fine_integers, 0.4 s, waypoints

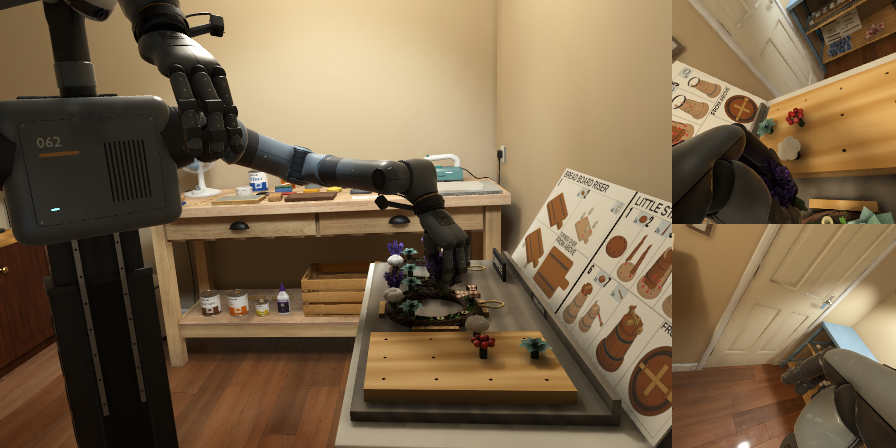R 501 65 429, 0 0 -100, 100 0 0, 96, tips 17 -13 122, 29 106 123, 6 107 125, -18 107 121. L 427 539 122, -1 2 -100, -99 13 1, 7, tips 16 -34 124, 24 -58 125, 6 -56 124, -13 -41 65. Base. Camera 1076 -143 449, -81 54 -21, 57 82 -7
50140,6491,42896,-22212,-22216,7,9600,1684,-1269,12194,2906,10596,12350,560,10699,12461,-1797,10679,12108,42652,53864,12228,-20688,23567,261,674,1646,-3368,12358,2449,-5815,12480,560,-5570,12415,-1318,-4070,6507,0,0,0

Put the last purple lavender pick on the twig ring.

50124,6493,42901,-22211,-22211,3,9600,1682,-1267,12195,2905,10594,12350,560,10697,12462,-1797,10676,12109,42429,53863,8940,-20689,23568,256,535,1723,-3453,12376,2447,-5695,12399,560,-5539,12494,-1322,-4084,6468,3,1,-2
